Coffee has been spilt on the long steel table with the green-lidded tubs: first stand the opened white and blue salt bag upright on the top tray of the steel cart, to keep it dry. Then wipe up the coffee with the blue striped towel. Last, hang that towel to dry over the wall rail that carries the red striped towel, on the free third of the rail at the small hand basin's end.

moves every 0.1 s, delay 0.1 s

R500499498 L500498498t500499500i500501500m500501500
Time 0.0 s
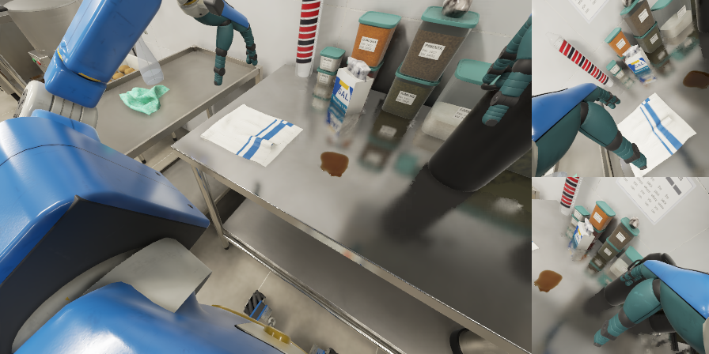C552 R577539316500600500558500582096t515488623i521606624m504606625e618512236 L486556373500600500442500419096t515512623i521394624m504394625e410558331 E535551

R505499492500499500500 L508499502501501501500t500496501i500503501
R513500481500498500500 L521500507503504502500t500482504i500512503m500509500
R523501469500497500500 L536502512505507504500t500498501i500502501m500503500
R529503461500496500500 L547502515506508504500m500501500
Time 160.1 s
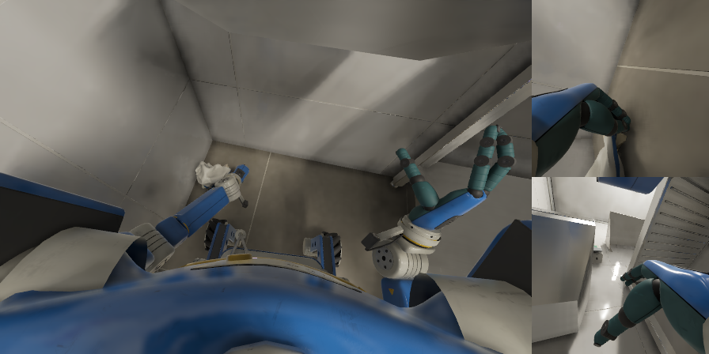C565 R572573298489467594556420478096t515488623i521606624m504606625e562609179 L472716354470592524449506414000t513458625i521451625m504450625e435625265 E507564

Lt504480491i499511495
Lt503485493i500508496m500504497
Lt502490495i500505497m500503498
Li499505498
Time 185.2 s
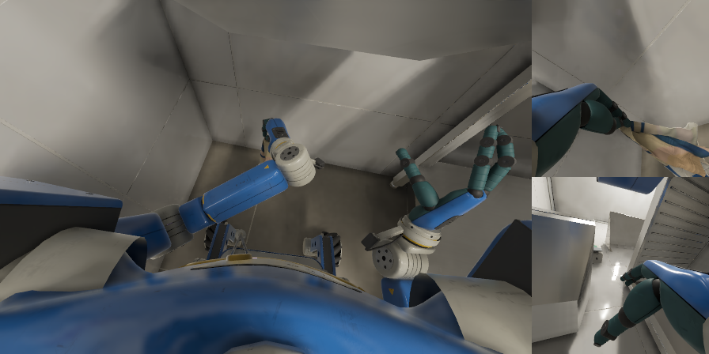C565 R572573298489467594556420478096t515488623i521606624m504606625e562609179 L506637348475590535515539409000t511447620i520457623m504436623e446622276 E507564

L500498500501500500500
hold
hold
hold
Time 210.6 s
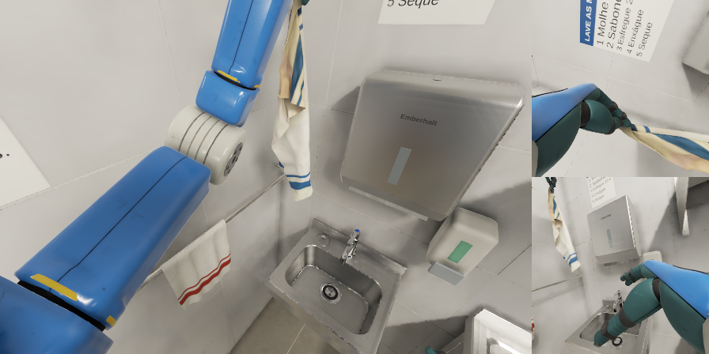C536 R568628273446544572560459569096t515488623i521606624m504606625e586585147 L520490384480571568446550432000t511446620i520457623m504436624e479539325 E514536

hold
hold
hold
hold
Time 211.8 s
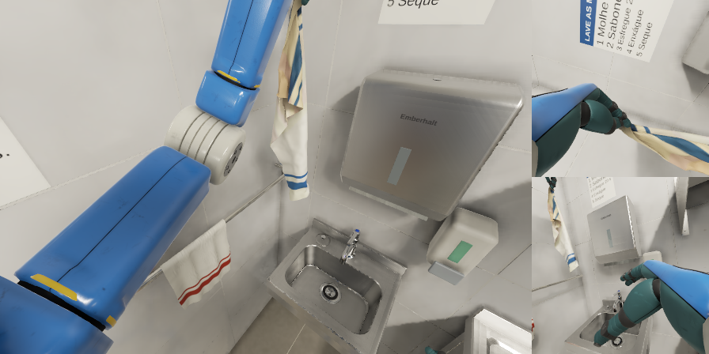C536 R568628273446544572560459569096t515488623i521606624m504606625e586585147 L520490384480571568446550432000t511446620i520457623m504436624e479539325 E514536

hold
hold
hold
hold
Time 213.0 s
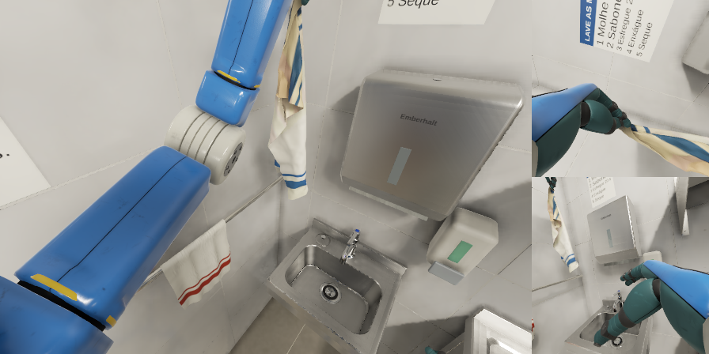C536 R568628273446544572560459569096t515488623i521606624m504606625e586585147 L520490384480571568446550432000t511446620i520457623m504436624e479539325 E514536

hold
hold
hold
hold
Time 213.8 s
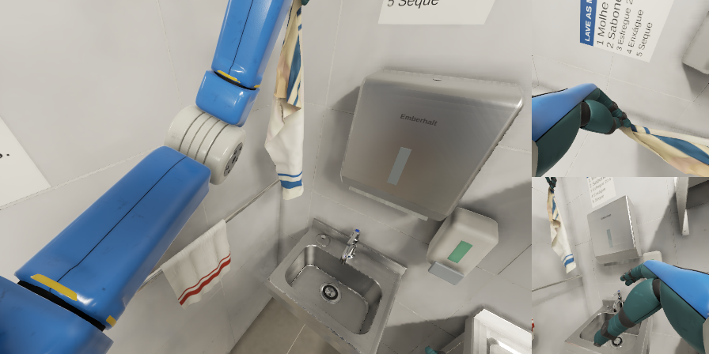C536 R568628273446544572560459569096t515488623i521606624m504606625e586585147 L520490384480571568446550432000t511446620i520457623m504436624e479539325 E514536

hold
hold
hold
hold
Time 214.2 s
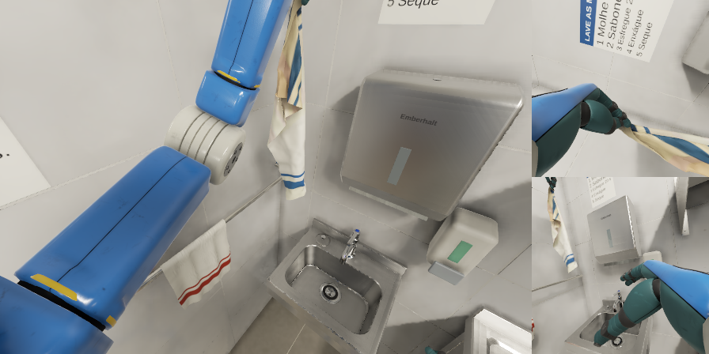C536 R568628273446544572560459569096t515488623i521606624m504606625e586585147 L520490384480571568446550432000t511446620i520457623m504436624e479539325 E514536

hold
hold
hold
hold
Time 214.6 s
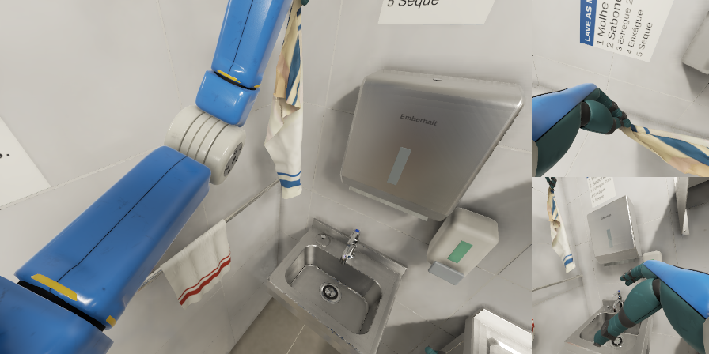C536 R568628273446544572560459569096t515488623i521606624m504606625e586585147 L520490384480571568446550432000t511446620i520457623m504436624e479539325 E514536

hold
hold
hold
hold
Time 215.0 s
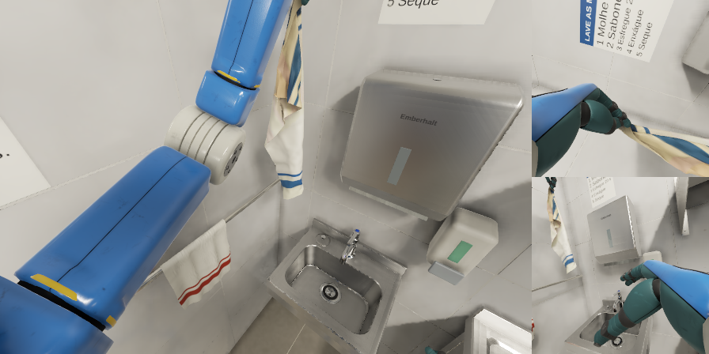C536 R568628273446544572560459569096t515488623i521606624m504606625e586585147 L520490384480571568446550432000t511446620i520457623m504436624e479539325 E514536

hold
hold
hold
hold
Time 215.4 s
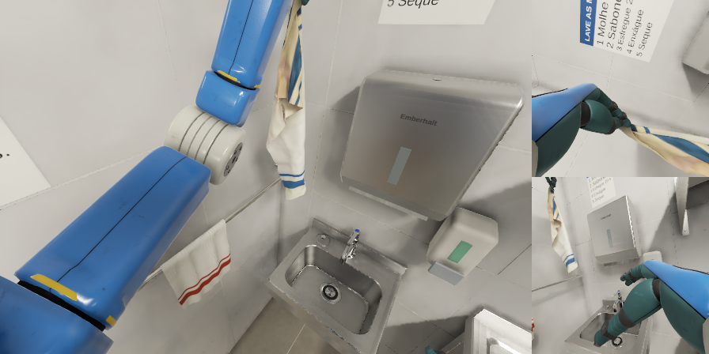C536 R568628273446544572560459569096t515488623i521606624m504606625e586585147 L520490384480571568446550432000t511446620i520457623m504436624e479539325 E514536

hold
hold
hold
hold
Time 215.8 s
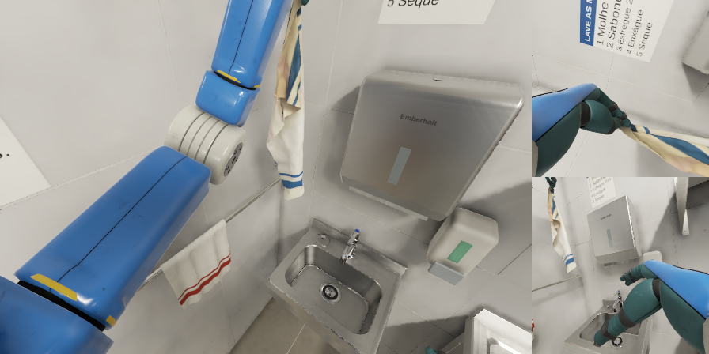C536 R568628273446544572560459569096t515488623i521606624m504606625e586585147 L520490384480571568446550432000t511446620i520457623m504436624e479539325 E514536

hold
hold
hold
hold
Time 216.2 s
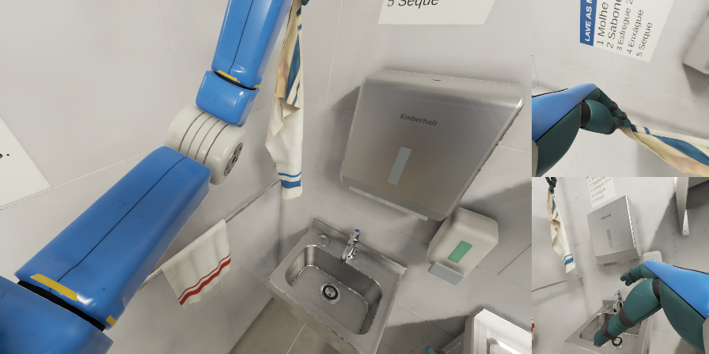C536 R568628273446544572560459569096t515488623i521606624m504606625e586585147 L520490384480571568446550432000t511446620i520457623m504436624e479539325 E514536

hold
hold
hold
hold
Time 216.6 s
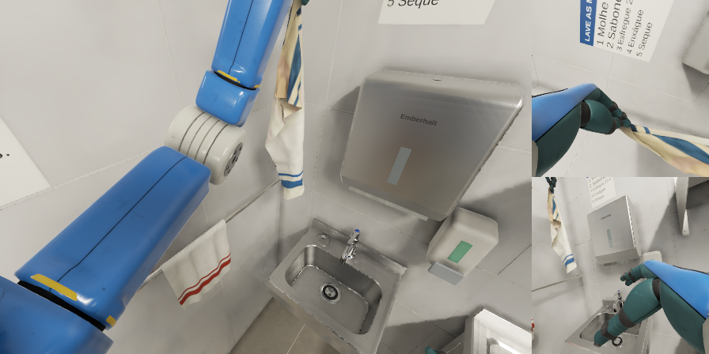C536 R568628273446544572560459569096t515488623i521606624m504606625e586585147 L520490384480571568446550432000t511446620i520457623m504436624e479539325 E514536

hold
hold
hold
hold
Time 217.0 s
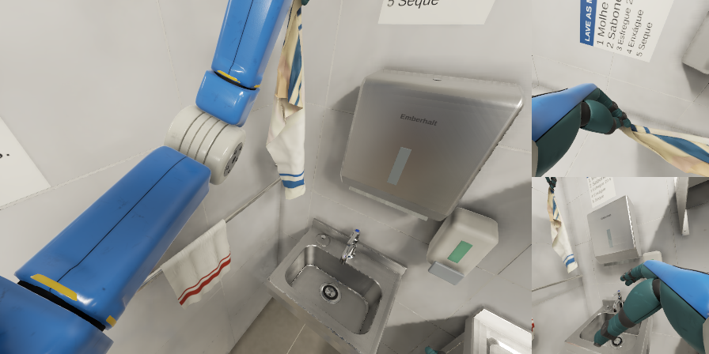C536 R568628273446544572560459569096t515488623i521606624m504606625e586585147 L520490384480571568446550432000t511446620i520457623m504436624e479539325 E514536

hold
hold
hold
L494499503
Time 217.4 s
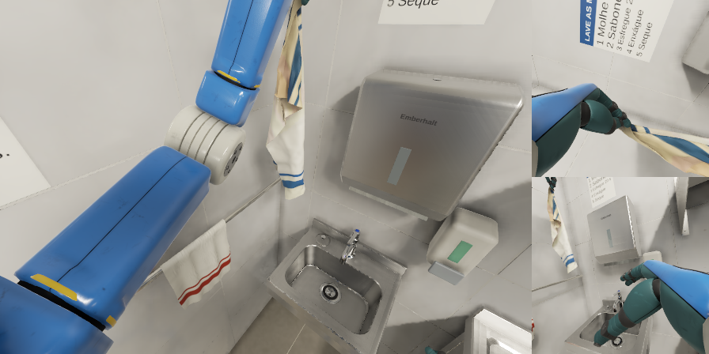C536 R568628273446544572560459569096t515488623i521606624m504606625e586585147 L520490384480571568446550432000t511446620i520457623m504436624e479539325 E514536

L490499508
L486500515
L483500519
L480501523
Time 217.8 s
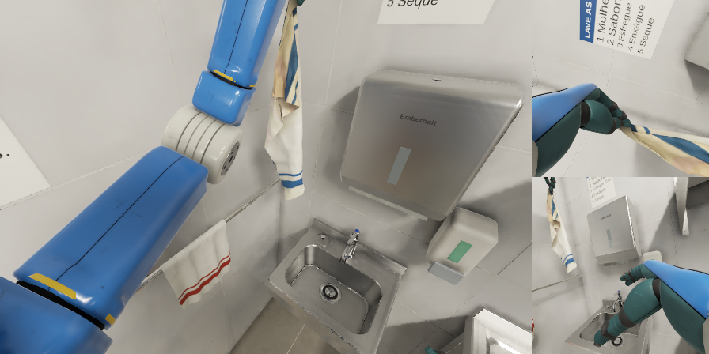C536 R568628273446544572560459569096t515488623i521606624m504606625e586585147 L518490387480571568446550432000t511446620i520457623m504436624e477539326 E514536

L478500524
L478501525
L478500524
L478501524
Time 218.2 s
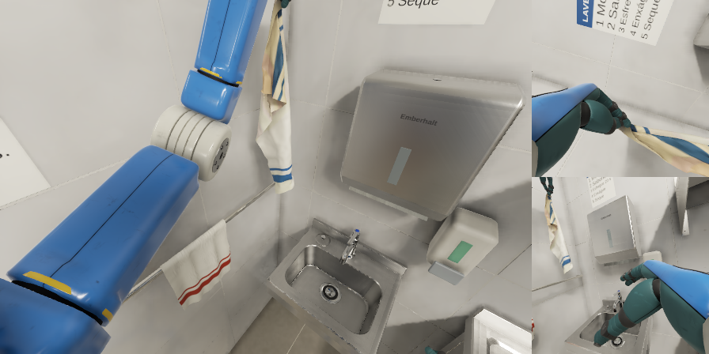C536 R568628273446544572560459569096t515488623i521606624m504606625e586585147 L510491397480571567446549432000t511446620i520457623m504436624e472539327 E514536

L477501524
R499499499 L477502524
L477502522
L478501519
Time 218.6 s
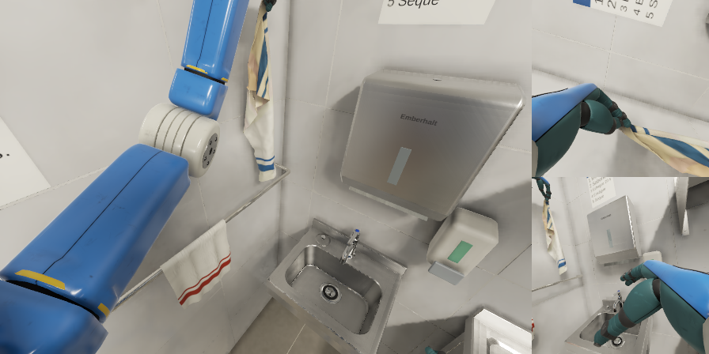C536 R568628273446544572560459569096t515488623i521606624m504606625e586585147 L502492408480571567446549432000t511446620i520457623m504436624e468538328 E514536

L481501516
L485501512
L488501508
hold
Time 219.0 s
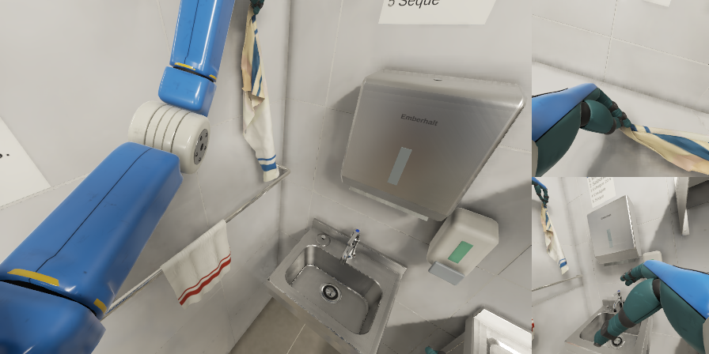C536 R568628273446544572560459569096t515488623i521606624m504606625e587585147 L496494415480571567446549432000t511446620i520457623m504436624e465538329 E514536

hold
hold
hold
hold
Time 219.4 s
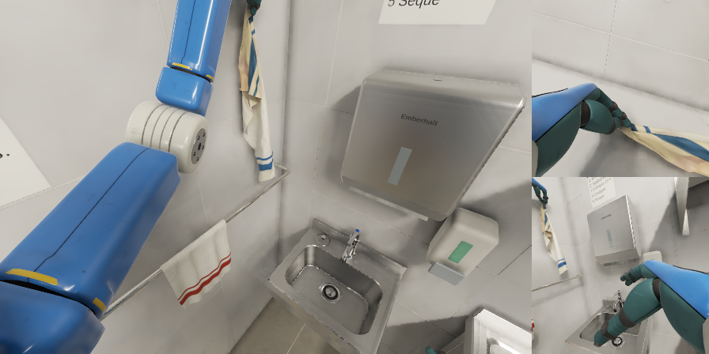C536 R568628273446544572560459569096t515488623i521606624m504606625e587585147 L494494416480571568446550432000t511446620i520457623m504436624e464538329 E514536

L499498499
L500498499
L500498498
hold
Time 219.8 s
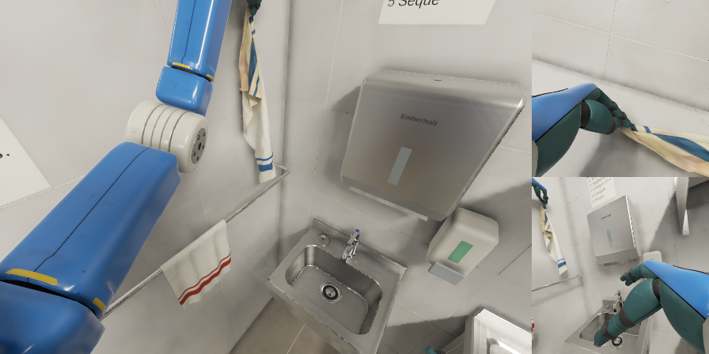C536 R568628273446544572560459569096t515488623i521606624m504606625e587585147 L494494416480571567446550432000t511446620i520457623m504436624e464537329 E514536

hold
hold
hold
hold
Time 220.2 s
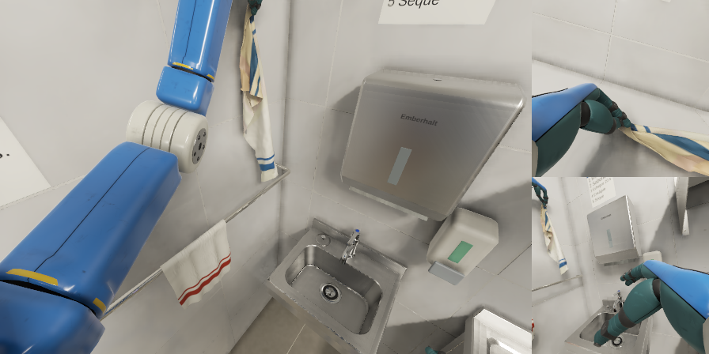C536 R568628273446544572560459569096t515488623i521606624m504606625e587585147 L495494416480571568446550432000t511446620i520457623m504436624e464538329 E514536

hold
hold
hold
L501499503502500499500
L504500507504500498500
